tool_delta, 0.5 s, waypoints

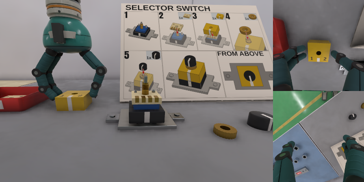R 391 -72 156, 0 100 0, -89 0 45, 126, tips 0 -75 146, 12 74 147, -12 74 147. L -137 74 278, 0 100 0, 100 0 5, 65, tips 0 41 141, 12 -41 141, -12 -40 142. Base. Camera 104, 0 24 97, 100 0 0

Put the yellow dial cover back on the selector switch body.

R500500500 L501500514500500500498t500498497i500503497m500503497 B500500500
